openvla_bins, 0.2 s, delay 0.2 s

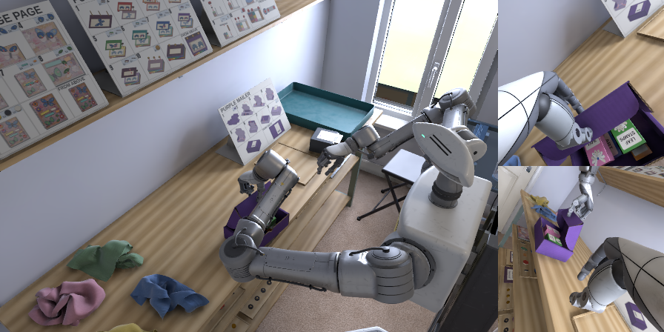R 315 26 1637, -39 76 52, -87 -13 -47, 13, tips 15 30 135, 16 72 135, 7 47 80, -11 44 71. L 17 115 1459, 7 82 57, 73 35 -59, 14, tips 15 -28 134, 17 -68 134, 7 -47 75, -11 -43 66. Base. Camera 1172, -1 -78 -62

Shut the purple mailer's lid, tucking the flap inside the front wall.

154 107 155 123 127 156 33 128 128 128 128 128 128 128 128 128 128 128 128 135 140 129 145 115 144 36 128 129 128 128 126 128 127 129 129 128 128 129 128 128 128
